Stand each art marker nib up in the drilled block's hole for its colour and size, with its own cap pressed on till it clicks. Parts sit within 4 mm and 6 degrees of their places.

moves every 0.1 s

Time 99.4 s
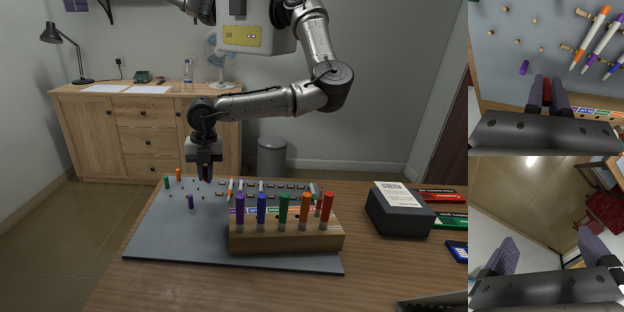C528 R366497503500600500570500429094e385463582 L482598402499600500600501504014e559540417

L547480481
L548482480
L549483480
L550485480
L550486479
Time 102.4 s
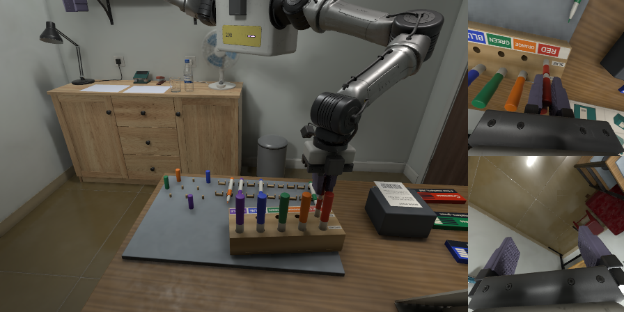C528 R366497503500600500570500429094e385463582 L549590373500600499600500504014e607513422

L500514502
L501513503
L501514505
L500516507e497504499
L500515507e496504498
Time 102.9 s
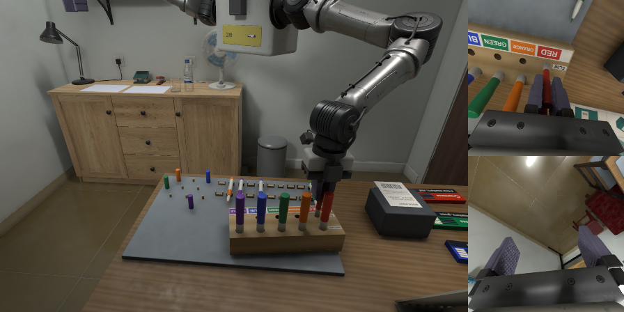C528 R366497503500600500570500429094e385463582 L549594373499600499600501504014e606514422

Le497504499
hold
hold
L500505502
L500500500501500500510
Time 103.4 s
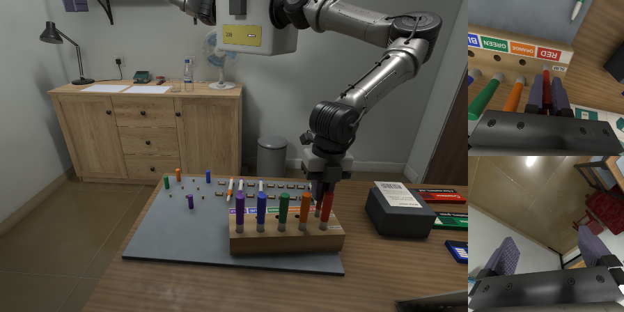C528 R366497503500600500570500429094e385463582 L549594374500600499600500504014e606514422

L500499499500500500506
hold
hold
hold
hold
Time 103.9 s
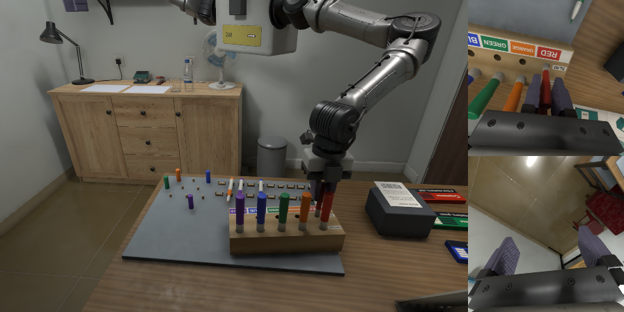C528 R366497503500600500570500429094e385463582 L549594373500600499600500504020e606514422

L500498500500500500509
L500486500
L499472500501500500500
L496459502505501500500
L490455508510502500500
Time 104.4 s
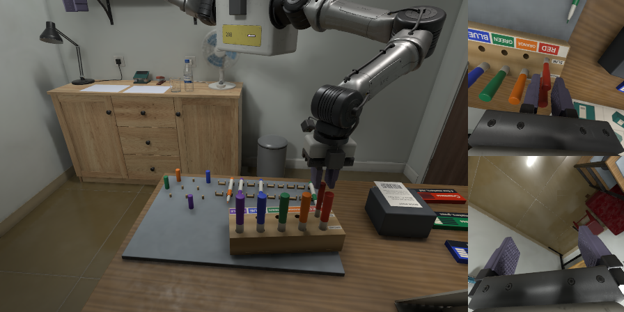C528 R366497503500600500570500429094e385463582 L549583374500600502600500504026e608510422

L476466517513502499500
L463484526515502499490
L456503531516502500500
L456516530516503500500
L458524529516503500500e464528489
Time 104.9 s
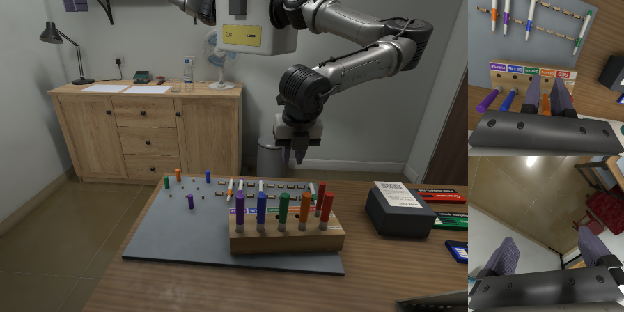C528 R366497503500600500570500429094e385463582 L531577387501596528600499499019e597518418

L460527528516503500500
L461529527516502500500
L462531527516502499500
L463532526515503500500
L464533525515503500500
